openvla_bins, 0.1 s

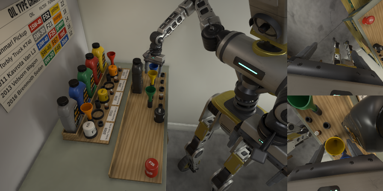R 53 -132 1108, -8 82 56, -89 -31 32, 72. L 277 169 485, 0 72 69, -50 -60 62, 110. Base. Camera 812, 0 -72 -69

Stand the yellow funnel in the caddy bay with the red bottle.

128 128 128 128 130 128 122 128 128 128 128 128 128 255 128 128 128
